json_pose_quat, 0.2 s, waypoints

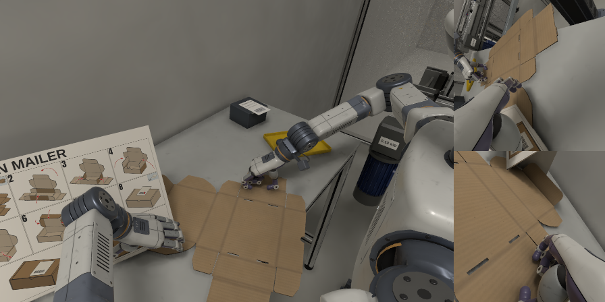R 451 -225 -1, 1 1 -100, 80 60 1, 28, tips 16 17 107, 16 77 107, 6 43 74, -10 41 66, -22 39 59. L 548 181 46, 31 -11 -94, 64 76 12, 96, tips 15 36 106, 21 -130 107, 4 -130 108, -13 -131 104, -31 -125 83. Base. Camera 171 491 675, 41 -71 -57, -84 -54 7
{"right": {"position": [0.451, -0.225, -0.001], "rotation": [0.004, 0.450, 0.893, 0.006], "gripper": 0.028, "thumb": [0.016, 0.017, 0.107], "index": [0.016, 0.077, 0.107], "middle": [0.006, 0.043, 0.074], "ring": [-0.010, 0.041, 0.066], "little": [-0.022, 0.039, 0.059]}, "left": {"position": [0.548, 0.181, 0.046], "rotation": [0.167, 0.348, 0.923, 0.003], "gripper": 0.096, "thumb": [0.015, 0.036, 0.106], "index": [0.021, -0.130, 0.107], "middle": [0.004, -0.130, 0.108], "ring": [-0.013, -0.131, 0.104], "little": [-0.031, -0.125, 0.083]}, "base": [0.000, 0.000, 0.000]}

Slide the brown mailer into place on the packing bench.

{"right": {"position": [0.450, -0.226, -0.006], "rotation": [-0.001, 0.449, 0.893, 0.001], "gripper": 0.030, "thumb": [0.016, 0.016, 0.107], "index": [0.015, 0.080, 0.109], "middle": [0.006, 0.044, 0.075], "little": [-0.021, 0.039, 0.059]}, "left": {"position": [0.549, 0.180, 0.045], "rotation": [0.167, 0.343, 0.924, 0.005], "thumb": [0.014, 0.036, 0.106], "index": [0.021, -0.129, 0.107], "little": [-0.030, -0.125, 0.084]}}
